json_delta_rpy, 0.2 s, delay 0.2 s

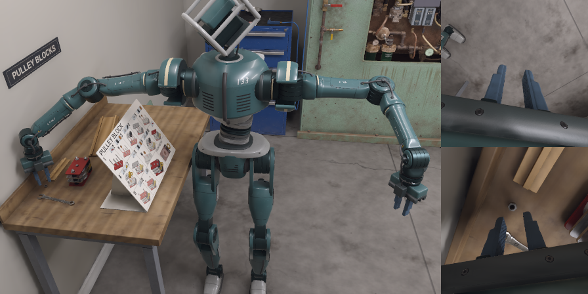R 256 -750 42, 0 0 -100, -67 74 0, 27. L 309 622 101, 0 0 -100, 80 60 0, 26. Base. Camera 1389 223 1042, -81 -16 -56, -17 98 -4

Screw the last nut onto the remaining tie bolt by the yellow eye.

{"right": {"position": {"x": -0.7, "y": -0.5, "z": -0.1}, "rotation": {"roll": -0.2, "pitch": -0.1, "yaw": 0.1}}}
